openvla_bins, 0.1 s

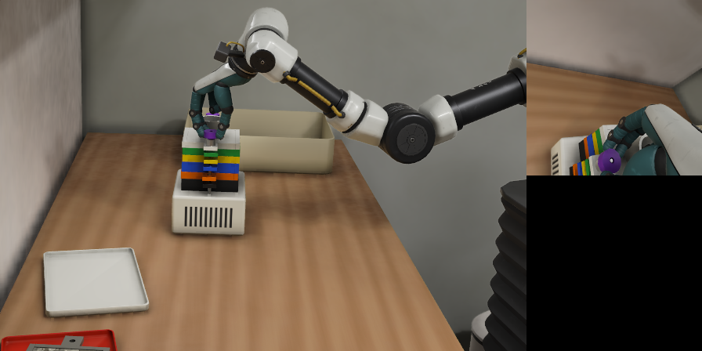R -97 -84 1647, -5 96 29, -81 -21 55, 19, tips 13 30 124, 24 63 125, 6 64 125, -10 40 58, -21 40 53. Base. Camera 623, 5 -95 -30

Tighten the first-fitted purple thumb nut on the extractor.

128 128 128 126 155 138 11 128 126 129 128 129 129 128 129 129 128 128 128 128 128 128 128 128 128
